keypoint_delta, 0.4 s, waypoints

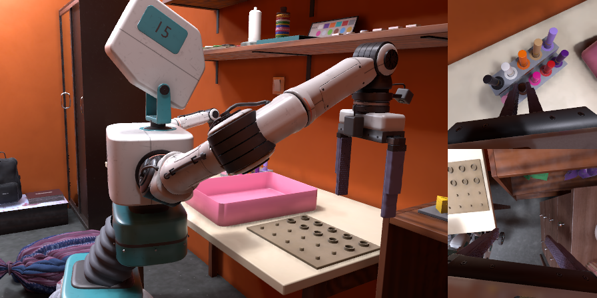R 269 217 718, 0 100 0, 30 0 -95, 128. L 59 391 1837, 44 89 10, 22 1 -98, 20. Base. Camera 463, 0 17 98, 100 -2 0

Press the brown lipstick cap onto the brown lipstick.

R502499503499501500499500500 L502501502497503482491504511 B500500500
